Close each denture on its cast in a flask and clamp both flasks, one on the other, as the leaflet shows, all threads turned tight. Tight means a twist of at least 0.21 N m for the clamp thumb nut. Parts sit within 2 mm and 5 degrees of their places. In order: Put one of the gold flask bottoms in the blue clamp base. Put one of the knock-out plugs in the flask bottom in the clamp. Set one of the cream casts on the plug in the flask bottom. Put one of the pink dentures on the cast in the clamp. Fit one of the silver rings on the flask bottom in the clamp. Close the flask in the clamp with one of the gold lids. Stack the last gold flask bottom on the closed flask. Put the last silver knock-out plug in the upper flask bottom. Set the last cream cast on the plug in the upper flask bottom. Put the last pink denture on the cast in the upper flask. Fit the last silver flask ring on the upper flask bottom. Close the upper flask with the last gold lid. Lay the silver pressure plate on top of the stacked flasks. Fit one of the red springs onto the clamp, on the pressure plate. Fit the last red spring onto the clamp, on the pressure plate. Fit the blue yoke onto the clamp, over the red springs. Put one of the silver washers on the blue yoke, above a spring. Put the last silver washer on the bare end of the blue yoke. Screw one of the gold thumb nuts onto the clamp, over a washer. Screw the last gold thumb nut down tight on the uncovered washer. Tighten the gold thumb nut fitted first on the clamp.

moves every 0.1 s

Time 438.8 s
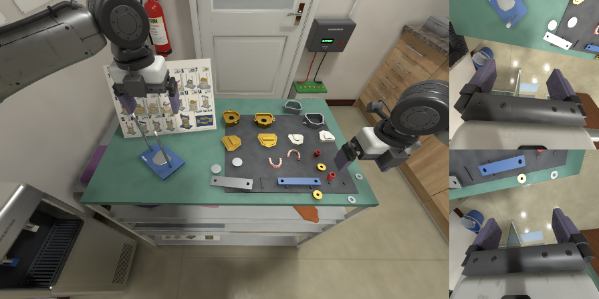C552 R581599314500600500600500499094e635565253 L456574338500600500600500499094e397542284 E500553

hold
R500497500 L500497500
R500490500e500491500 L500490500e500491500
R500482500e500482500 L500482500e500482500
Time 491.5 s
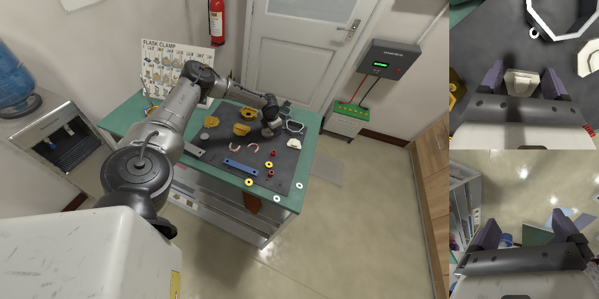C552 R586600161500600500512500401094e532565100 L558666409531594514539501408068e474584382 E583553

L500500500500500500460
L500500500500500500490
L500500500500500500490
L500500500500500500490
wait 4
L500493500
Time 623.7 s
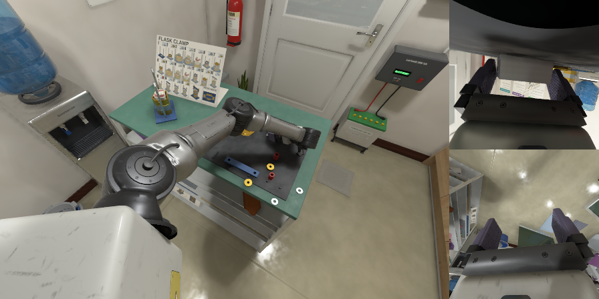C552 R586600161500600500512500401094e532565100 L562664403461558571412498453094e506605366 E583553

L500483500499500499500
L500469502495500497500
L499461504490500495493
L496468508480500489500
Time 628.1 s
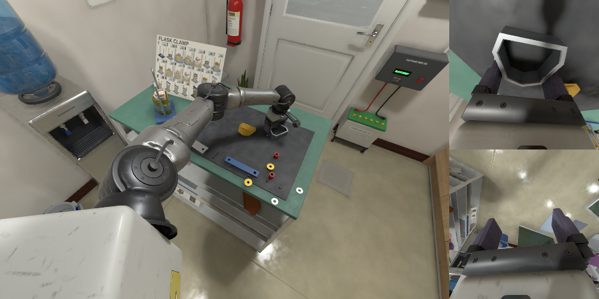C552 R586600161500600500512500401094e532565100 L558664410500600501412500453075e486598377 E583553

L500469501
L500465500
L500467500
L501476500
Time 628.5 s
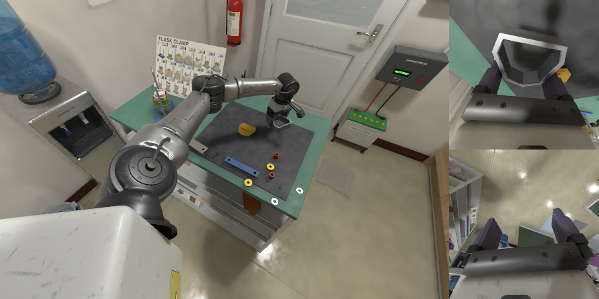C552 R586600161500600500512500401094e532565100 L558650410500600501412500453075e484593379 E583553

L501485500
L500493500
hold
hold
hold
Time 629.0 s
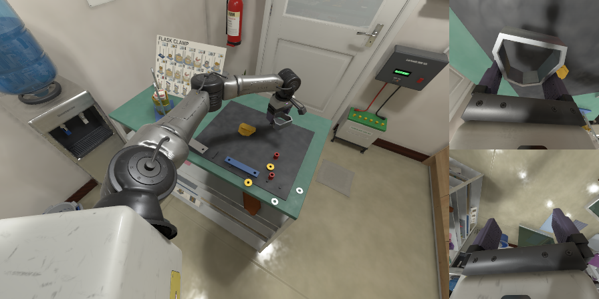C552 R586600161500600500512500401094e532565100 L558647410500600500412500453075e483591379 E583553

B496503502
B487510510
B475520519
B465528526
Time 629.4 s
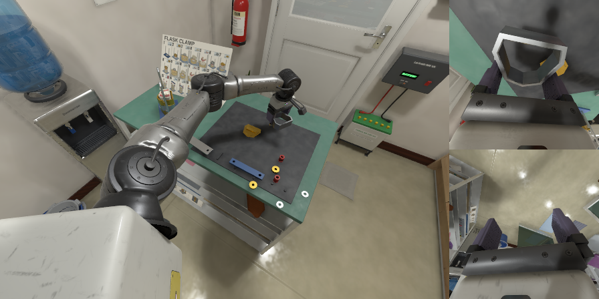C553 R586599161500600500512500401094e532565101 L559647410500600500412500453075e483591380 E583553

B463531527
B469528524
B479519516
hold
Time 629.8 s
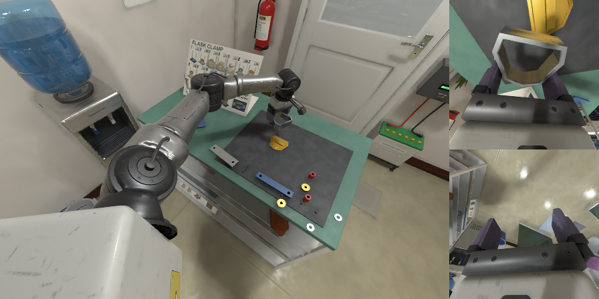C552 R585600161500600500512500401094e532565101 L558647411500600501412500453075e482591380 E583553

L504500496499500500500
L504500497
hold
hold
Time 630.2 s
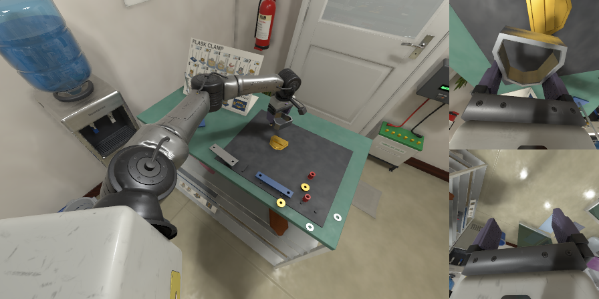C552 R586600161500600500512500401094e532565100 L559647410500600500412500453075e483591379 E583553

hold
hold
hold
hold
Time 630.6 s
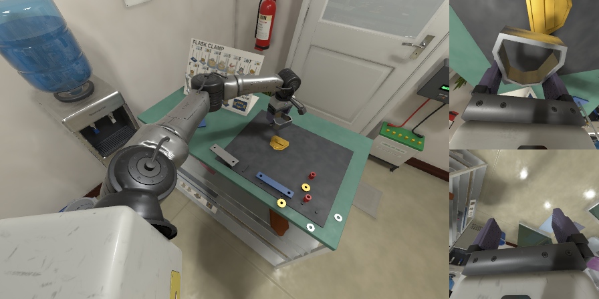C552 R586600161500600500512500401094e532565100 L558647410500600500412500453075e483591379 E583553

hold
L493499498500498500500
L483497496500496500500
L467495494500493500500
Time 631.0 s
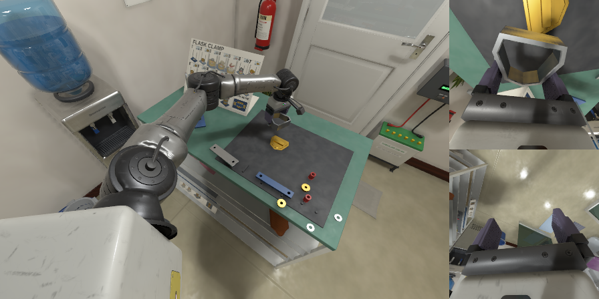C552 R586600161500600500512500401094e532565100 L555647409500600500413500451075e479590380 E583553

L455494491500490500500
L444493488499488500500
L439493486499486500500
L436492486499485500500
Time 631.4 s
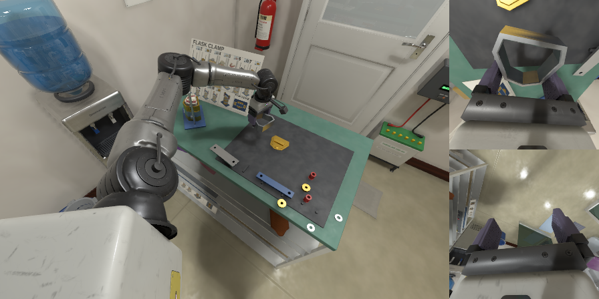C552 R586600161500600500512500401094e532565100 L533644405500600501423501436075e457576384 E583553

L436492486499486500500
L436491486499486500500e453452487
L436492486499485500500
L436492487499485500500
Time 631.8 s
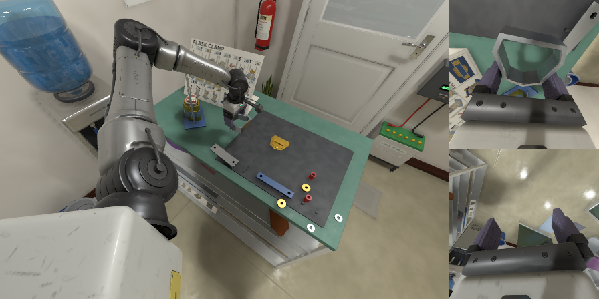C552 R586600161500600500512500401094e532565100 L505641399500600500439501421075e436555379 E583553

L435492488499485501500
L435491489499485500500e463464473
L435491491500484500500e463470471
L435491494500484500500e465474469
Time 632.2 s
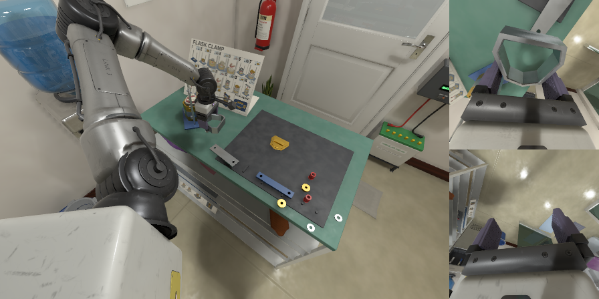C552 R586600161500600500512500401094e532565100 L477637394500600500458500409075e420539367 E583553

L436491498499484500500e468478469
L437490504500483500500e470484470
L437490511500482501500e471490472
L442490523500481501500e477499480
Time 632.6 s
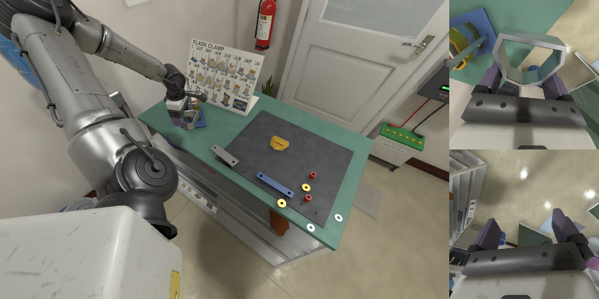C552 R586600161500600500512500401094e532565100 L450633396500600500483500401075e407531354 E583553

L450490535500482500500e484506490
L464491548500483500500e495514504
L477492557500485500500e505521517
L490494559501487500500e514523525
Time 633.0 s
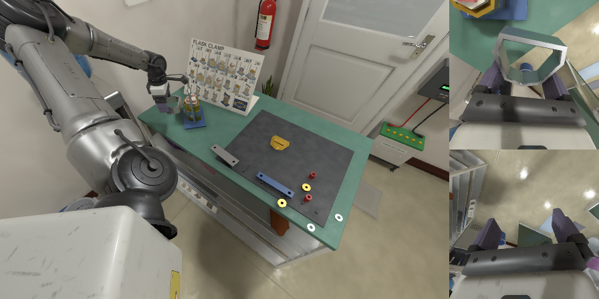C552 R586600161500600500512500401094e532565100 L434630412500600499506499400075e403537355 E583553

L500497555501488501500e521522528
L518503541501492501500
L532508525501496500500
L528511512
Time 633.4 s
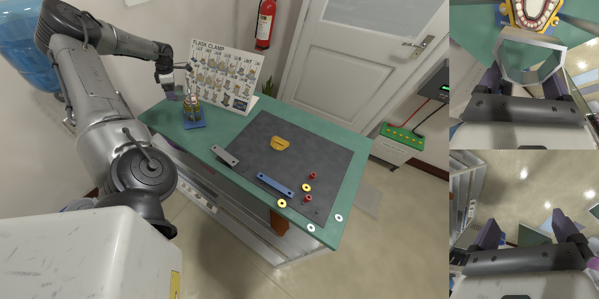C552 R586600161500600500512500401094e532565100 L436630432500600499521499402075e413545366 E583553

L516511505
L506507502
hold
hold
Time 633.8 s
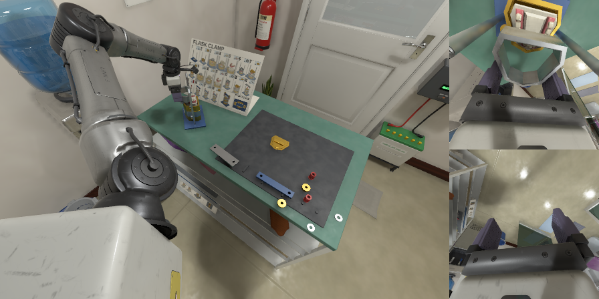C552 R586600161500600500512500401094e532565100 L443634434500600500521500402075e416547368 E583553

hold
hold
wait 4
L508500501
L515501503500499500500
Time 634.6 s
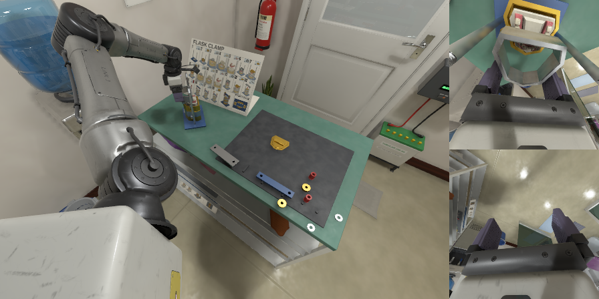C552 R586600161500600500512500401094e532565100 L445634434500600500521500402075e416547369 E583553

L519501504
L517500504500499500500
L510500502
L504501500e499504501
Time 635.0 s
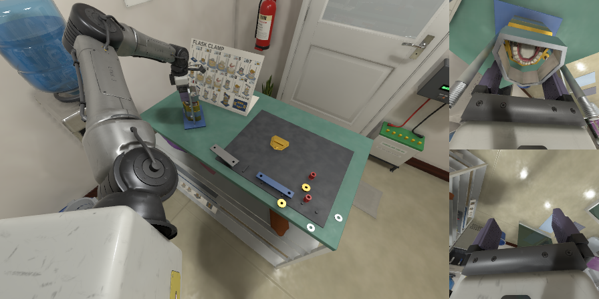C552 R586600161500600500512500401094e532565100 L451634435500600500522500403075e420548371 E583553

L500504500
L499509500
L500512500
L500513500
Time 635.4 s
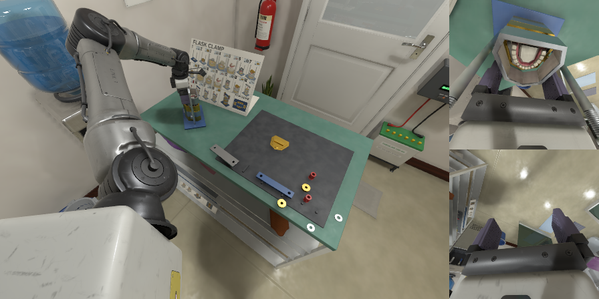C552 R586600161500600500512500401094e532565100 L450639435500600500523500403075e420550372 E583553

L500511501
L500508501
hold
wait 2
L500501500500500500510
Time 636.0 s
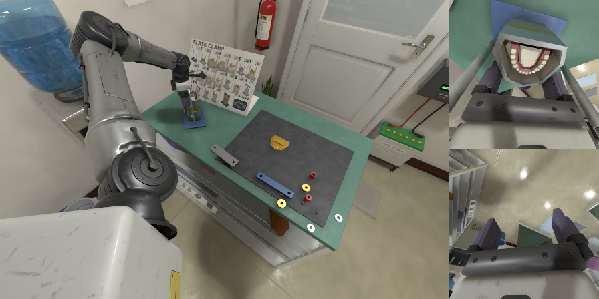C552 R586600161500600500512500401094e532565100 L450641435500600500522500403075e421551372 E583553

L500501500500500500507
hold
hold
hold
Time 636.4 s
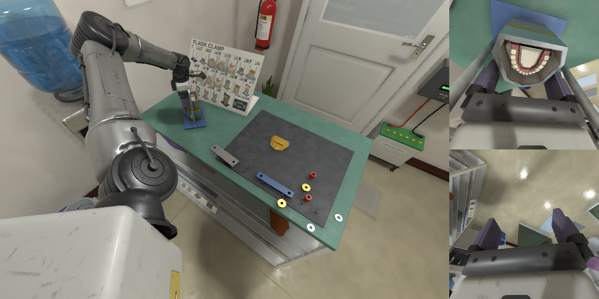C552 R586600161500600500512500401094e532565100 L450641435500600500522500403082e421552373 E583553

hold
hold
hold
L498494499
L493488498
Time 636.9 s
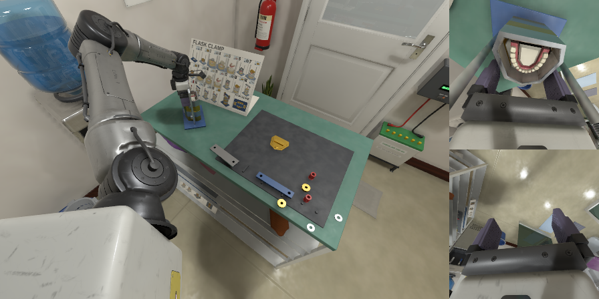C552 R586600161500600500512500401094e532565100 L450640435500600500522500403082e421551372 E583553

L479487495500501500500
L467489489500504500482
L465493476500514499500e469488478
L471496464500525498500e464488472
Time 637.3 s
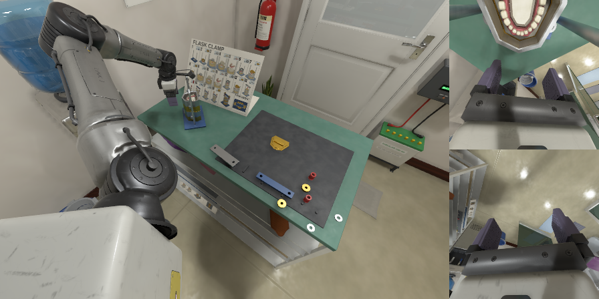C552 R586600161500600500512500401094e532565100 L437636428501600500508500400072e412546366 E583553

L479500457499533498500e465490470
L484502455499537498500e468493470
L487502453499539498500e470494470
L489503453499540498500e473496471
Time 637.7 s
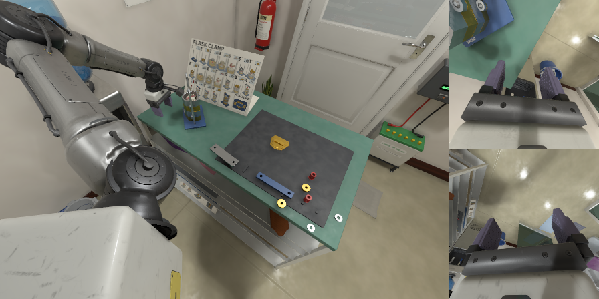C552 R586600161500600500512500401094e532565100 L430636408503600498454500411064e398542353 E583553

L494503456498541498500e477498474
L500503461498541498500e483501480
L506503467498540499500e489500486
L511503472498540499500e500494496
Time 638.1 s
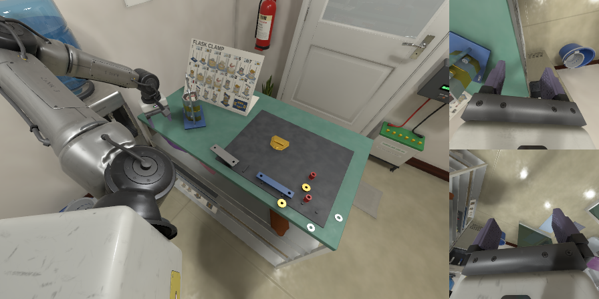C552 R586600161500600500512500401094e532565100 L430638393503600495415500448064e390542344 E583553

L517503477498540499500e508491505
L522503481497540500500e509496509
L526503484497540500500
L529503487497540500500
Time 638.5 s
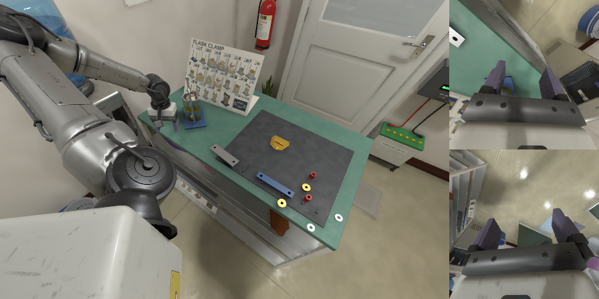C552 R586600161500600500512500401094e532565100 L441639384498599490401500513064e394539347 E583553

L533503491498540500500
L536504494498540500500e517509523
L538504496498540501500e521512526
L540503498498539502500e526512528
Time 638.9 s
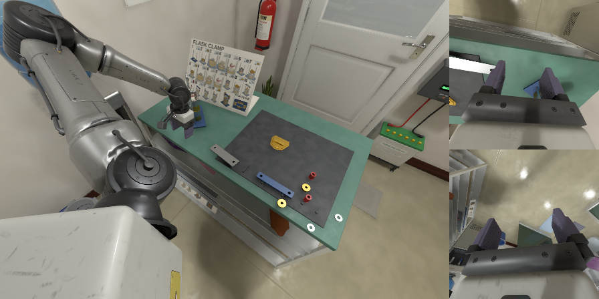C552 R586600161500600500512500401094e532565100 L454640381492599490422500562064e402543357 E583553

L543503501498539502500e530513529
L546503503499540501500e531516528
L547503504499540501500e534517527
L548503504499540502500e536519526
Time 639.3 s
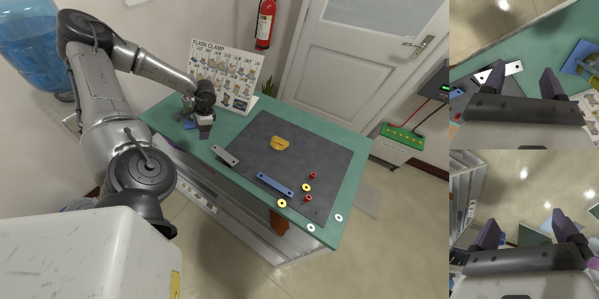C552 R586600161500600500512500401094e532565100 L476642382483599496478500598064e415549369 E583553

L548503505500540502500e537522524
L548504506500540502500e536522521
L548504506501540502500e536523518
L548503505501540502500
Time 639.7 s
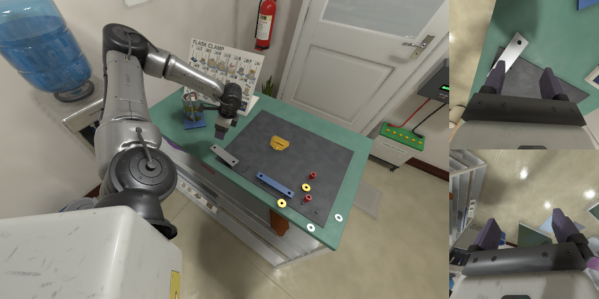C552 R586600161500600500512500401094e532565100 L497643384481598508538500593064e431559378 E583553

L549503506501540501500
L550503506501540501500
L550503505502540501500
L550503505502540501500
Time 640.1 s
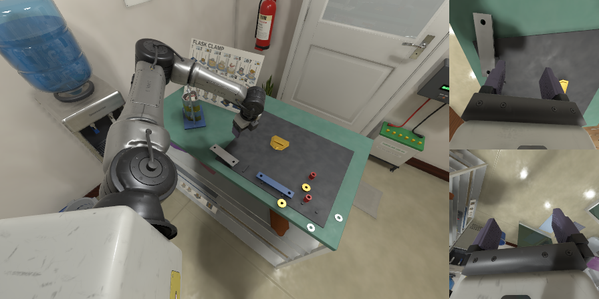C552 R586600161500600500512500401094e532565100 L519644387487597519584500555064e447569383 E583553

L550504505502540501500
L550503505502540501500
L550503505503540500500
L549503505503539499500
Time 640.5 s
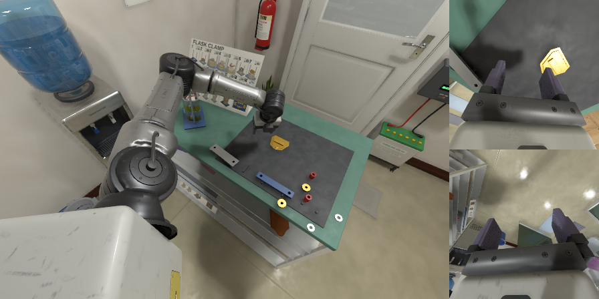C552 R586600161500600500512500401094e532565100 L538646389498597526600501505064e460579384 E583553

L547504504502538499500
L545505503502536499500e527513497
L541509503502532499500e526511496
L535511502501527499500e522510496
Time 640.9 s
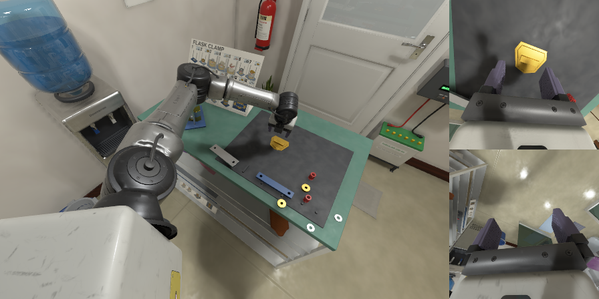C552 R586600161500600500512500401094e532565100 L559650390514596525586501449064e472586382 E583553

L521514502501518499500
L509513501501508499500
L501509501500502499500
hold
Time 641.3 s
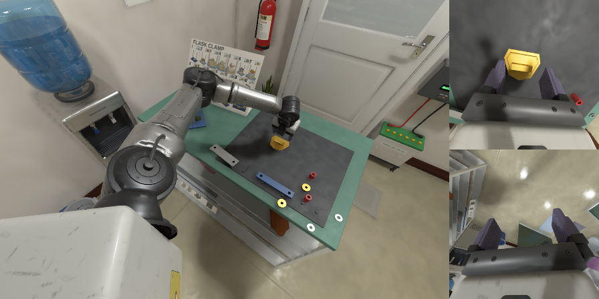C552 R586600161500600500512500401094e532565100 L563654390518596523579500439064e476588381 E583553

hold
L500500500
hold
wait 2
L500506500
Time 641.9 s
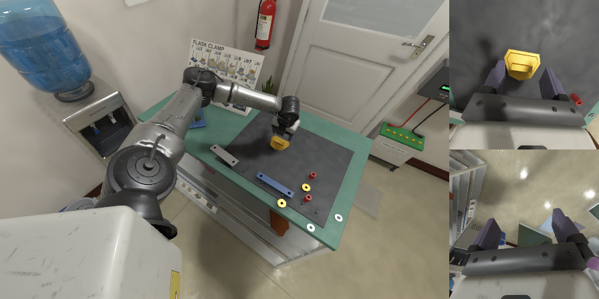C552 R586600161500600500512500401094e532565100 L563654390518596523580500439064e476588381 E583553

L499512500
L499519500
L499523500
L500520499
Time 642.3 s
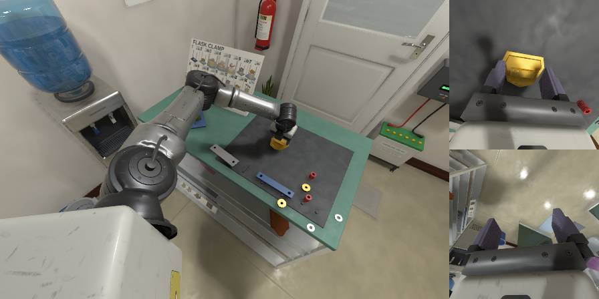C552 R586600161500600500512500401094e532565100 L563661390518596523580500439064e477590381 E583553

L500514500
L500508500
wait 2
L500499500500500500460
L500499500500500500460
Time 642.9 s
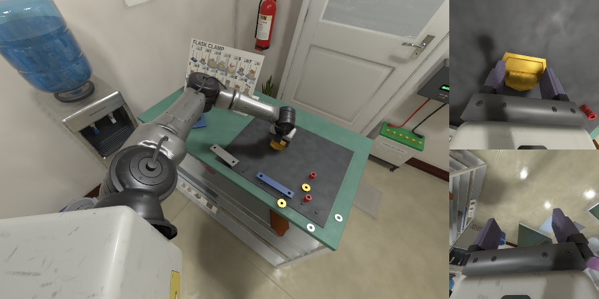C552 R586600161500600500512500401094e532565100 L563665390518596523580500439064e478592380 E583553

L500500500500500500460
hold
L500500500500500500460
L500500500500500500460
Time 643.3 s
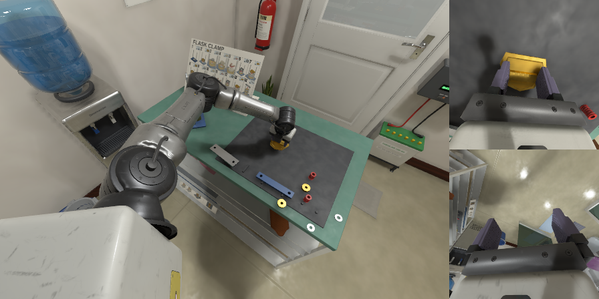C552 R586600161500600500512500401094e532565100 L563665390518596523580500439050e478592380 E583553

L500500500500500500490
L500500500500500500490
L500500500500500500490
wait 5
L500493500
L499484500500499500500
L492472501500493500500
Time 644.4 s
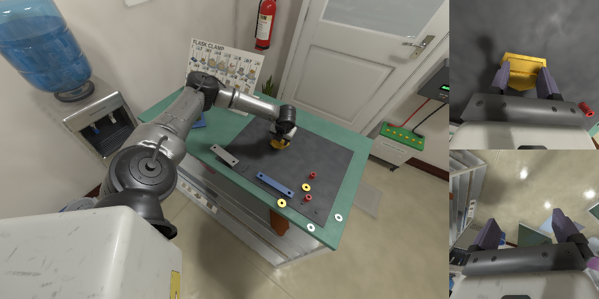C552 R586600161500600500512500401094e532565100 L563662390518596524580500440049e477591381 E583553

L483464502500485500500
L472465503500475500500
L464472504500467500500
L459479504500463501500
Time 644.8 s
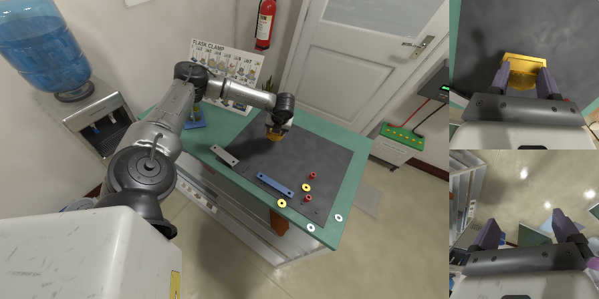C552 R586600161500600500512500401094e532565100 L552648391509595529596499470049e469583383 E583553

L457483503499461501500
L456485503500459500500
L454486503500458500500
L454487502500459500500
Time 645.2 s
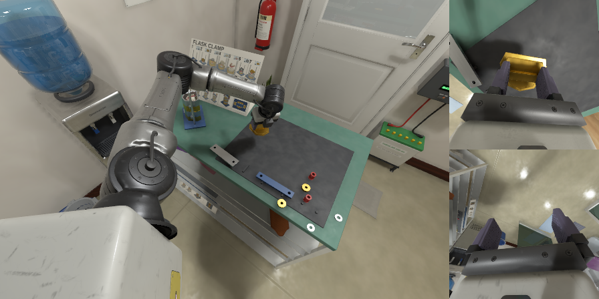C552 R586600161500600500512500401094e532565100 L533641393492596528596499530049e458576384 E583553

L455487502500459501500
L455486501499459501500
L455486501499459500500e471484496
L455486501500458500500e470484494
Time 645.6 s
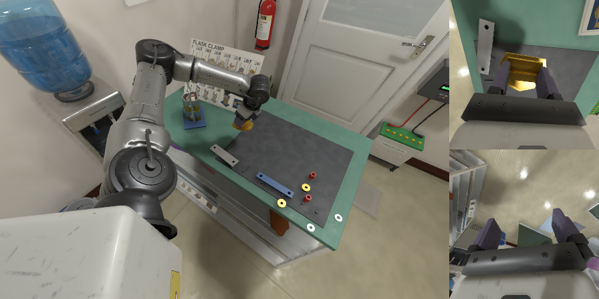C552 R586600161500600500512500401094e532565100 L514635393477596518562500579049e446568383 E583553

L456487501500458500500
L456487501500459501500
L456486501500459500500
L457486501500459500500
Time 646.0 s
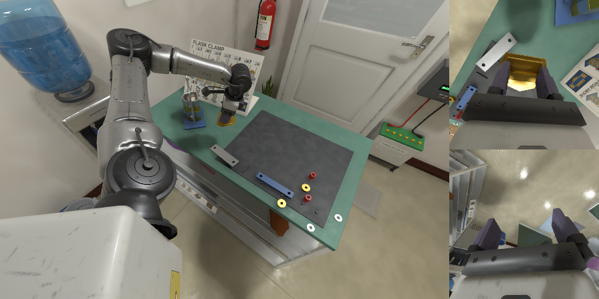C552 R586600161500600500512500401094e532565100 L495630394471596502504500600049e432560378 E583553

L458486500499459500500
L459486500499460500500
L458486501500460500500e466485479
L459486502500460501500e467487478
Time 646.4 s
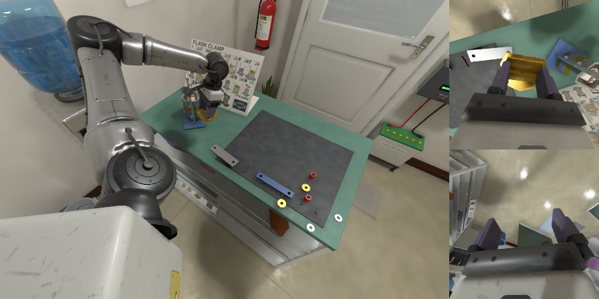C552 R586600161500600500512500401094e532565100 L476624394476596484446500584049e417552370 E583553

L460487502500459500500e469487477
L462487503500459500500e471487476
L463488504500460500500e473489476
L465489506500460500500e476491477
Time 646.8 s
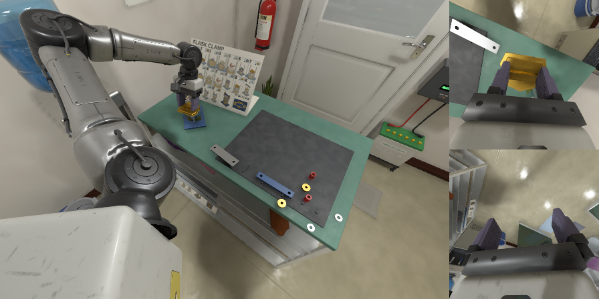C552 R586600161500600500512500401094e532565100 L460618395489596473407500537049e404546360 E583553

L467490507500460500500e479491478
L469492509500460501500e483492480
L471493512500460501500e486493482
L475494515500460500500e489495486
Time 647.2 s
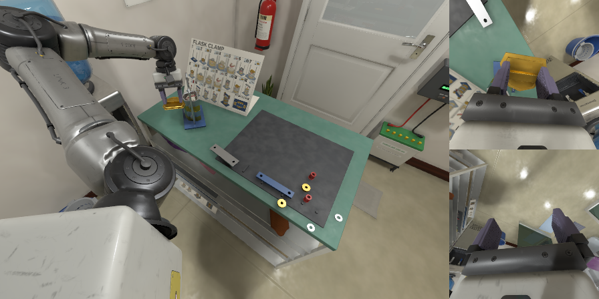C552 R586600161500600500512500401094e532565100 L446615399507596471403500477049e396543351 E583553

L479496517500460500500e492495489
L483499520500460500500e495497493
L488501524501460500500e499498498
L496505530501460500500e505499505
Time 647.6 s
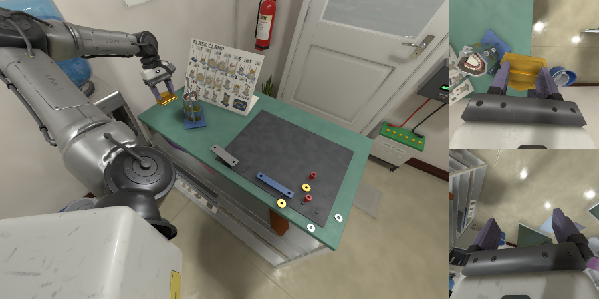C552 R586600161500600500512500401094e532565100 L438614408522595480434500425049e394542348 E583553

L503510535500460500500e512501513
L510513539500460500500e517503519
L515515541500461501500e521504522
L521516540500464501500
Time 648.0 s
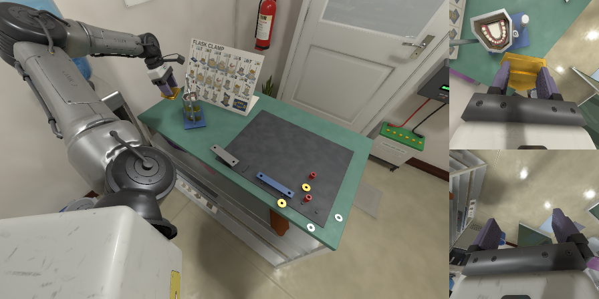C552 R586600161500600500512500401094e532565100 L442620424529596496488499401049e401543356 E583553

L527516538501468500500
L533515528501479500500
L537513517501491500500
L528512508
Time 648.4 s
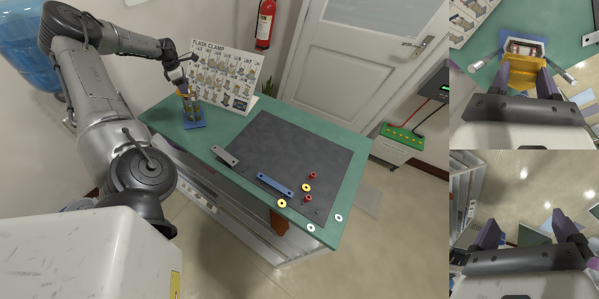C552 R586600161500600500512500401094e532565100 L453626436529596506520500402049e413545366 E583553

L515511503500500500500
L505506501
hold
L500500500
